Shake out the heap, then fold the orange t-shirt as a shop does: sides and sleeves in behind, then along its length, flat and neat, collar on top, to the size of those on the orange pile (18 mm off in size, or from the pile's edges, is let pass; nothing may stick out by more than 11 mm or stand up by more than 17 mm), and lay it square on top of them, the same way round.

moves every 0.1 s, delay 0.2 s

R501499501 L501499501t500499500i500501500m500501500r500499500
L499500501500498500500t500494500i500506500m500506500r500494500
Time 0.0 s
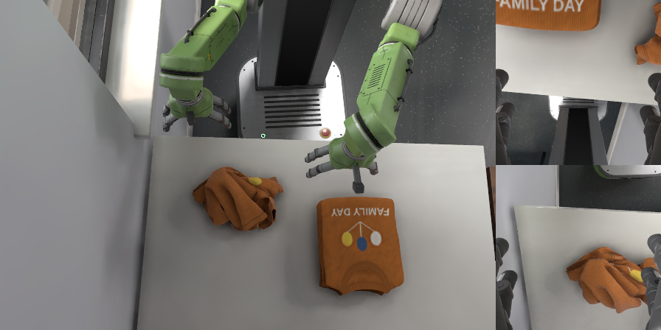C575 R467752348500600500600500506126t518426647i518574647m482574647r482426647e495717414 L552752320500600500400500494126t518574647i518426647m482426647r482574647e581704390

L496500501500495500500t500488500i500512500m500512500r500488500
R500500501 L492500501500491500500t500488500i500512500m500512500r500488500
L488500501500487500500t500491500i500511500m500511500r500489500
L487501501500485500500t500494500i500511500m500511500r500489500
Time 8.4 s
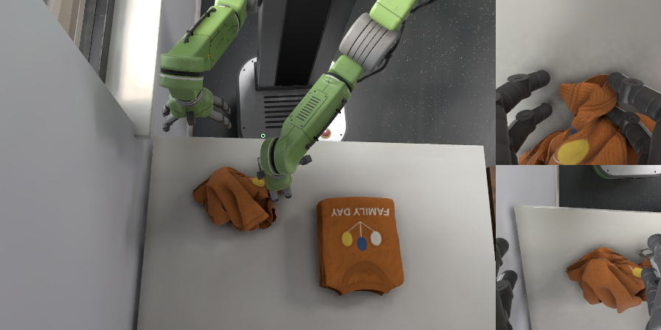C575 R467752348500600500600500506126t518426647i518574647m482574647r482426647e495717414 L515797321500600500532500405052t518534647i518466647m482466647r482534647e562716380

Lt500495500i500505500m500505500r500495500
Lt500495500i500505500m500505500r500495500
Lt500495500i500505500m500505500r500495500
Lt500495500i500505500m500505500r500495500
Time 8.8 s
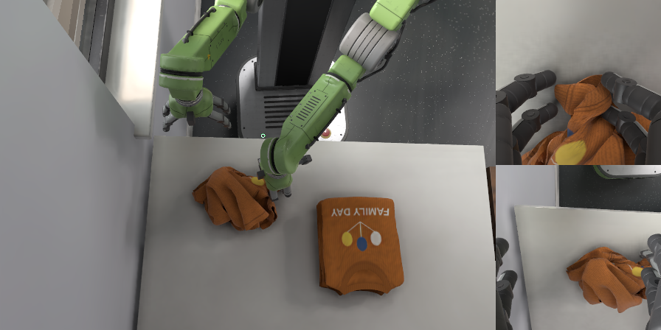C575 R467752348500600500600500506126t518426647i518574647m482574647r482426647e495717414 L515797321500600500532500405040t518528647i518472647m482472647r482530647e562716380

Lt500495500i500505500m500505500r500495500
Lt500495500i500505500m500505500r500495500
Lt500495500i500505500m500505500r500495500
Lt500495500i500505500m500505500r500495500
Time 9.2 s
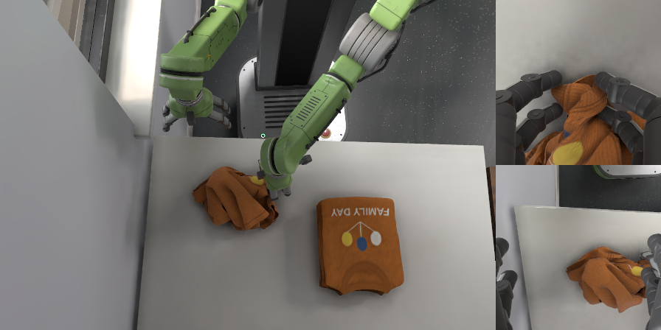C575 R467752348500600500600500506126t518426647i518574647m482574647r482426647e495717414 L515797321500600500532500405028t518522647i518477647m482477647r482526647e562716380

Lt500495500i500505500m500506500r500495500
Lt500495500i500505500m500506500r500495500
Lt500495500i500505500m500506500r500495500
Lt500495500i500505500m500506500r500495500
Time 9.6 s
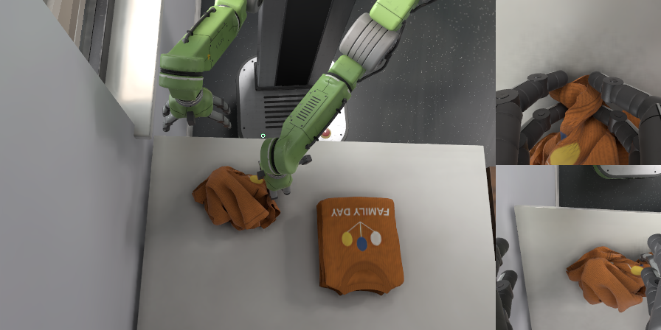C575 R467752348500600500600500506126t518426647i518574647m482574647r482426647e495717414 L515797321500600500532500405017t518516647i518483647m482483647r482521647e562716380

Lt500495500i500506500m500506500r500495500
Lt500495500i500506500m500507499r500495500
Lt500495500i500506500m500507499r500494500
Lt500494500i500506500m500508499r500494500
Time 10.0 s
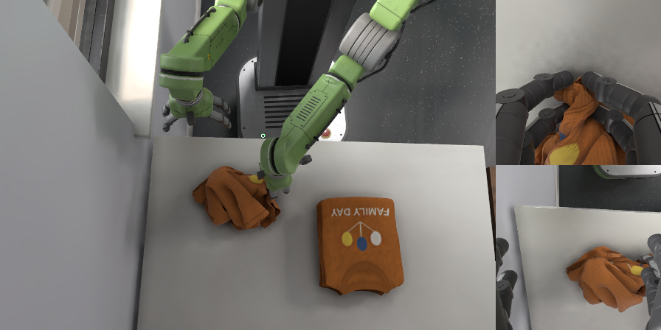C575 R467752348500600500600500506126t518426647i518574647m482574647r482426647e495717414 L515797321500600500532500405006t518510647i518488647m482488648r482518647e562716380

Lt500494499i500507499r500498499
Lt500493499i500509499m500508499
Lt500496498i500506497m500505498r500495498
Lt500487493i500519490m500518491r500481493
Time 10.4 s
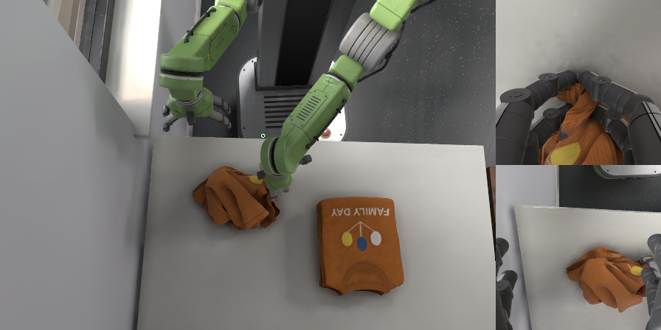C575 R467752348500600500600500506126t518426647i518574647m482574647r482426647e495717414 L515797321500600500532500405000t519507648i518490649m482492648r482518647e562716380

Lt500478487i500532481m500529482r500469486
Lt500473483i500539474m500535476r500463480
Lt500473484i500538475
hold
Lr500466481
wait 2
L501495501
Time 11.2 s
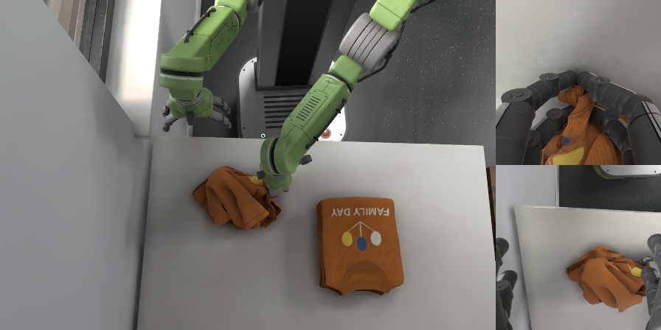C575 R467752348500600500600500506126t518426647i518574647m482574647r482426647e495717414 L515797321500600500532500405000t518506647i518491648m482495647r482513646e562716380

L500488500
L499480499
L499474498
L498472498
L498472498
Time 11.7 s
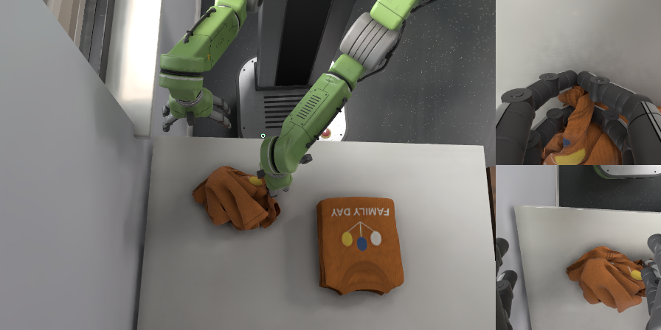C575 R467752348500600500600500506126t518426647i518574647m482574647r482426647e495717414 L515793321500600500532500405000t518505647i518491648m482495647r482513646e563716380

L498472498499501501500
L499472498498502502500
L499472497498503503500
L499472497498503504500m500533478
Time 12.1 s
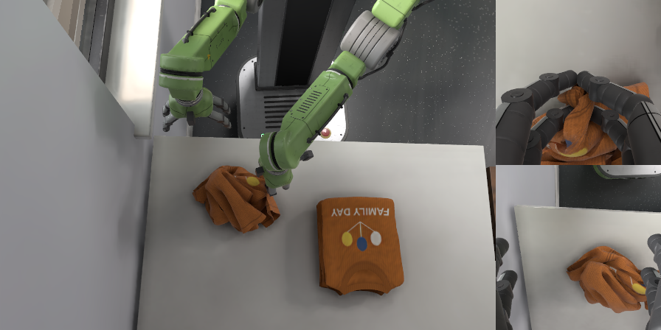C575 R467752348500600500600500506126t518426647i518574647m482574647r482426647e495717414 L514782319499600499531500405000t518505647i518492648m482495647r482513646e563715380

L498473497497503504500
L498473498497503504500
L498472498497504504500
L499473497497504504500
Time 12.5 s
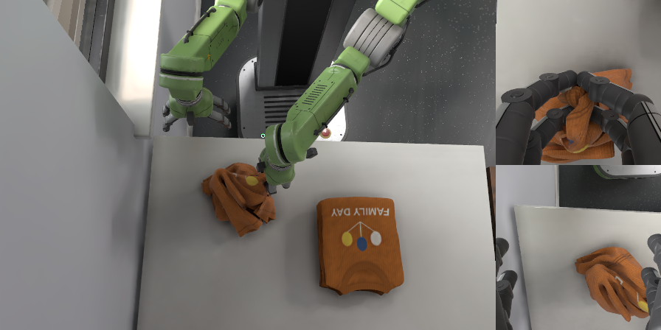C575 R467752348500600500600500506126t518426647i518574647m482574647r482426647e495717414 L513771318494600496527498404000t518505647i518491648m482495647r482513646e564714381

L498473497497503504500
L498473497497503504500
L498472496497504504500
L498473496497504504500
